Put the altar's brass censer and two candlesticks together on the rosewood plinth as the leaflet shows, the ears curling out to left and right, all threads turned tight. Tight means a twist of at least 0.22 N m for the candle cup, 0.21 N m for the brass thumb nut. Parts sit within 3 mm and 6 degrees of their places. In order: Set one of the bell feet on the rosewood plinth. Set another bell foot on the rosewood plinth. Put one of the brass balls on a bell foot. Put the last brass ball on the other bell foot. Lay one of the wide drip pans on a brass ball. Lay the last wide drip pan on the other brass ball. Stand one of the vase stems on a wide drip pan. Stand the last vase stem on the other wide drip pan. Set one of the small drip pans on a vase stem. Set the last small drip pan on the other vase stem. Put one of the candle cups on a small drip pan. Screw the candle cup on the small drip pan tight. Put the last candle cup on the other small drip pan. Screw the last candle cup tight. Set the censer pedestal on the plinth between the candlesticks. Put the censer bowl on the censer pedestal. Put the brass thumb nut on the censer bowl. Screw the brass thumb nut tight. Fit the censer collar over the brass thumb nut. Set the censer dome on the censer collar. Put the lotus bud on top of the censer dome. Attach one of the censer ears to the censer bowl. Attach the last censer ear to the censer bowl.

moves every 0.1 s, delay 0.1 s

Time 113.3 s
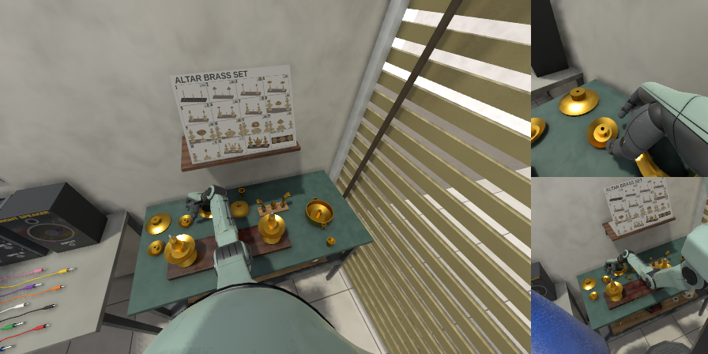C547 R400714382460587471442500581032t519521649i520591650m508552589r487548580e475648298 E488546

R487513492t500505500i500495500
R489511492t500504500i500495500
R492509494t500504500i500495500
R494506496t500504500i500495500
R496504497t500505500i500495500
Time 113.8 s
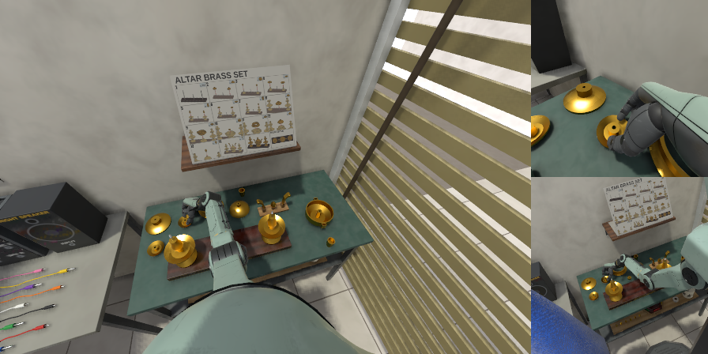C547 R394720379460587471442500581021t519528649i520584650m508552589r487548580e472647298 E488546

Rt500505500i500495500
Rt500504500i501495500
Rt500505500i501495500
Rt500505500i501495500
Rt500500499i500495500
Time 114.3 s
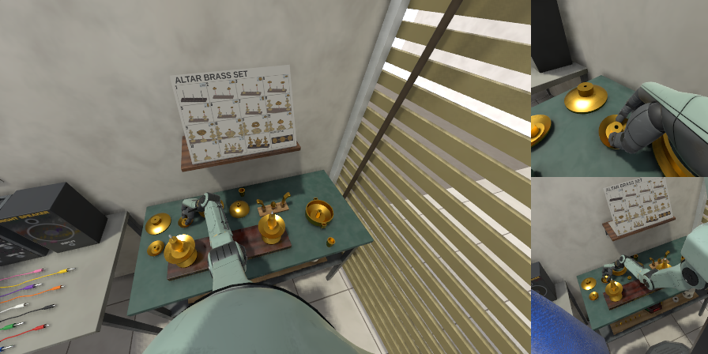C547 R394720378460587471442500581011t520534649i521577650m508552589r487548580e471647297 E488546

Rt500505498i500495498r500500499
Rt501512497i502489497m500500497r500500497
Rt502518495i503486495m500500496r500500496
hold
Ri502484495m500500496r500500496
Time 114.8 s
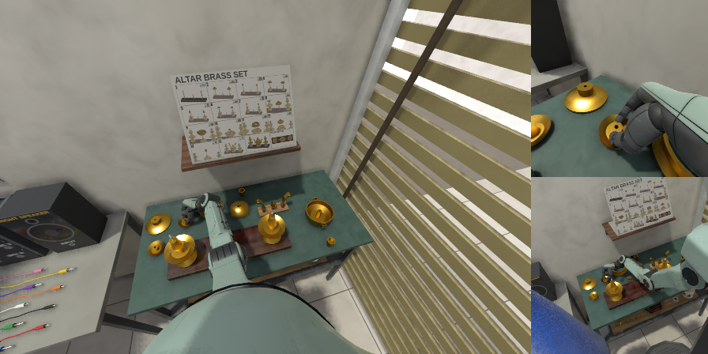C547 R394720378460587471442500581009t520536648i522575650m508552586r487548576e471647297 E488546

Rm500500496
Rm500500496r500500497
R500498500m500500496r500501497
R501492500500501500500
R501484498500503500500m500500496r500501497
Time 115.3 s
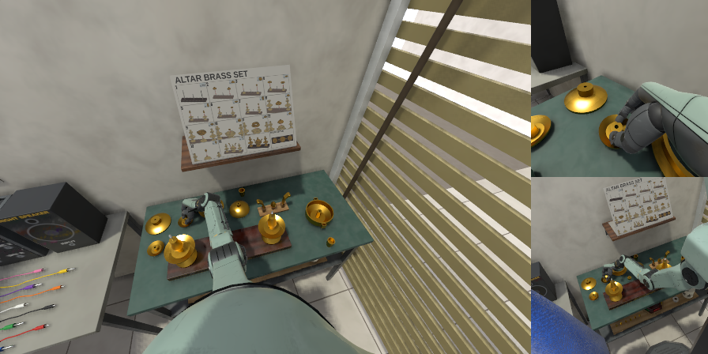C547 R394720378460587471442500581008t520536648i521575650m508553580r487549572e471647297 E488546

R503477495500505500500
R505473493500506500500m500501497r500501498
R506470492500506500500
R505467490500507501500m500501499r500502498
R505465487499508501500
